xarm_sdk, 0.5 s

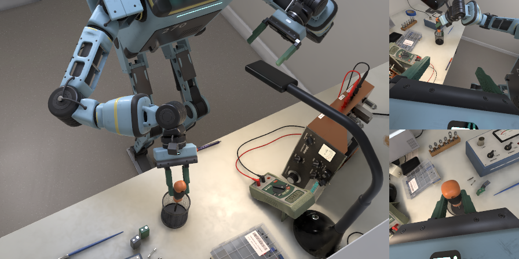R 631 -331 169, 68 -23 -70, -31 -95 1, 33. L 412 86 328, 16 -86 -49, -99 -17 -3, 110. Camera 1102 -701 1259, -46 38 -80, 52 85 10
right.set_servo_cartesian([631.1, -331.3, 168.8, 179.4, -45.9, -17.7])
right.set_gripper_position(252)
left.set_servo_cartesian([412.2, 86.3, 327.7, -176.1, -60.5, -83.8])
left.set_gripper_position(850)

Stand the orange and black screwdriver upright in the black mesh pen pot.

right.set_servo_cartesian([631.3, -331.4, 160.9, 179.4, -45.9, -17.7])
right.set_gripper_position(177)
left.set_servo_cartesian([412.1, 86.3, 327.7, -176.1, -60.5, -83.8])
